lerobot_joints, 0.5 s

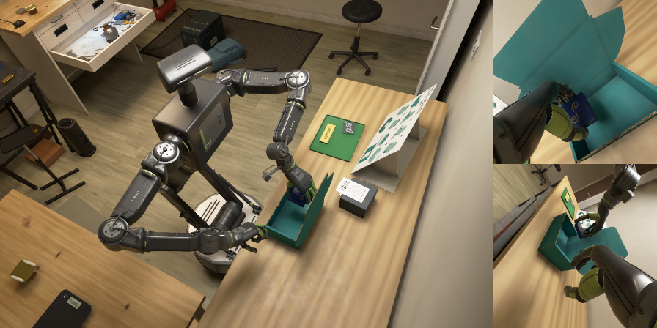R joints 75 88 -88 117 -57 31 95, 436 -290 989, 52 10 -85, 14 97 20, 41, tips 15 19 125, 24 75 126, 6 76 125, -10 40 67, -21 40 60. L joints 100 13 -107 102 58 -70 92, 488 -42 983, 0 0 -100, -99 14 0, 65, tips 16 -8 125, 21 -88 126, 4 -88 126, -13 -87 122, -27 -90 109. Torso joints 452. Base. Camera 751 -705 2138, -36 49 -79, 87 47 -11
{"right_j1.pos": 75.1, "right_j2.pos": 87.8, "right_j3.pos": -88.1, "right_j4.pos": 116.7, "right_j5.pos": -56.7, "right_j6.pos": 31.0, "right_j7.pos": 94.8, "right_grip.pos": 43, "right_thumb_x.pos": 14.8, "right_thumb_y.pos": 18.8, "right_thumb_z.pos": 124.8, "right_index_x.pos": 23.8, "right_index_y.pos": 74.7, "right_index_z.pos": 125.6, "right_middle_x.pos": 6.2, "right_middle_y.pos": 75.6, "right_middle_z.pos": 125.1, "right_ring_x.pos": -9.7, "right_ring_y.pos": 40.4, "right_ring_z.pos": 66.7, "right_little_x.pos": -20.9, "right_little_y.pos": 39.5, "right_little_z.pos": 59.6, "left_j1.pos": 100.4, "left_j2.pos": 12.7, "left_j3.pos": -107.3, "left_j4.pos": 102.0, "left_j5.pos": 58.3, "left_j6.pos": -69.9, "left_j7.pos": 91.6, "left_grip.pos": 68, "left_thumb_x.pos": 16.1, "left_thumb_y.pos": -7.7, "left_thumb_z.pos": 124.5, "left_index_x.pos": 21.0, "left_index_y.pos": -88.0, "left_index_z.pos": 125.6, "left_middle_x.pos": 3.8, "left_middle_y.pos": -87.6, "left_middle_z.pos": 125.6, "left_ring_x.pos": -12.6, "left_ring_y.pos": -87.3, "left_ring_z.pos": 121.5, "left_little_x.pos": -27.4, "left_little_y.pos": -90.1, "left_little_z.pos": 108.9, "t1.pos": 451.7, "forward.pos": 0.0, "left.pos": 0.0, "turn_left.pos": 0.0}

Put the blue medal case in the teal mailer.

{"right_j1.pos": 75.1, "right_j2.pos": 87.8, "right_j3.pos": -88.1, "right_j4.pos": 116.9, "right_j5.pos": -57.0, "right_j6.pos": 30.9, "right_j7.pos": 95.1, "right_grip.pos": 43, "right_thumb_x.pos": 14.8, "right_thumb_y.pos": 18.9, "right_thumb_z.pos": 124.8, "right_index_x.pos": 23.7, "right_index_y.pos": 74.6, "right_index_z.pos": 125.6, "right_middle_x.pos": 6.1, "right_middle_y.pos": 75.8, "right_middle_z.pos": 125.9, "right_ring_x.pos": -9.7, "right_ring_y.pos": 40.5, "right_ring_z.pos": 66.5, "right_little_x.pos": -20.7, "right_little_y.pos": 39.5, "right_little_z.pos": 59.6, "left_j1.pos": 91.4, "left_j2.pos": 2.4, "left_j3.pos": -111.8, "left_j4.pos": 91.7, "left_j5.pos": 50.6, "left_j6.pos": -67.0, "left_j7.pos": 96.9, "left_grip.pos": 53, "left_thumb_x.pos": 16.3, "left_thumb_y.pos": -25.2, "left_thumb_z.pos": 123.4, "left_index_x.pos": 20.8, "left_index_y.pos": -78.5, "left_index_z.pos": 125.6, "left_middle_x.pos": 3.9, "left_middle_y.pos": -81.3, "left_middle_z.pos": 125.2, "left_ring_x.pos": -11.9, "left_ring_y.pos": -85.3, "left_ring_z.pos": 121.5, "left_little_x.pos": -27.5, "left_little_y.pos": -90.3, "left_little_z.pos": 109.0, "t1.pos": 451.7, "forward.pos": 0.1, "left.pos": 0.0, "turn_left.pos": 0.0}
